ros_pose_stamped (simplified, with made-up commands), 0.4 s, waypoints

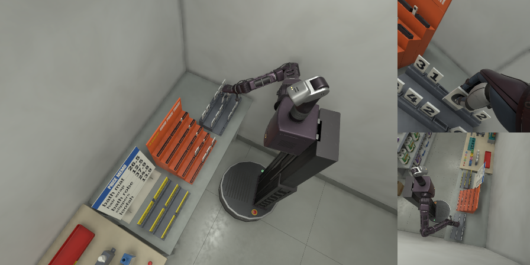R 395 -348 224, 14 -3 -99, 97 -19 14, 1, tips 13 32 105, 20 46 106, 6 46 106, -8 35 48, -18 35 43. Base. Camera 278 558 1483, 14 -42 -90, -95 -30 -1
pose: {position: {x: 0.3950, y: -0.3482, z: 0.2242}, orientation: {x: 0.770, y: 0.634, z: 0.045, w: 0.056}}
gripper: {position: 0.0009}
thumb: {thumb_x: 0.0126, thumb_y: 0.0324, thumb_z: 0.1047}
index: {index_x: 0.0200, index_y: 0.0459, index_z: 0.1056}
middle: {middle_x: 0.0060, middle_y: 0.0457, middle_z: 0.1057}
ring: {ring_x: -0.0084, ring_y: 0.0347, ring_z: 0.0478}
little: {little_x: -0.0184, little_y: 0.0347, little_z: 0.0433}
base: {forward: 0.0000, left: 0.0000, turn_left: 0.000}

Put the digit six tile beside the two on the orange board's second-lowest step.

pose: {position: {x: 0.4129, y: -0.2467, z: 0.2088}, orientation: {x: 0.772, y: 0.632, z: 0.045, w: 0.052}}
gripper: {position: 0.0000}
thumb: {thumb_x: 0.0135, thumb_y: 0.0419, thumb_z: 0.1009}
index: {index_x: 0.0190, index_y: 0.0415, index_z: 0.1043}
middle: {middle_x: 0.0053, middle_y: 0.0404, middle_z: 0.1033}
little: {little_x: -0.0178, little_y: 0.0337, little_z: 0.0440}
base: {forward: 0.0001, left: 0.0004, turn_left: 0.000}
